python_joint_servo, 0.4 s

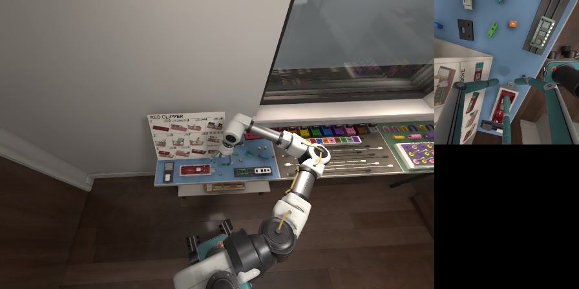R joints 75 63 -70 110 -92 85 77, 484 -202 84, 6 20 -98, -85 52 5, 42, tips 0 -27 199, 24 14 200, -24 14 200. Torso joints 304. Base. Head -22 60. Camera 102 -34 1009, 46 -19 -87, -38 -92 0
arm.servo_j([1.311, 1.093, -1.219, 1.914, -1.603, 1.490, 1.347])
arm.gripper.move(0.042)
arm.move_thumb(0.000, -0.027, 0.199)
arm.move_index(0.024, 0.014, 0.200)
arm.move_middle(-0.024, 0.014, 0.200)
torso.move(0.304)
base.move(0.000, 0.000, 0.000)
head.move(-0.392, 1.049)

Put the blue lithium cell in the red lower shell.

arm.servo_j([1.305, 1.307, -1.225, 1.873, -1.565, 1.516, 0.807])
arm.move_index(0.023, 0.014, 0.200)
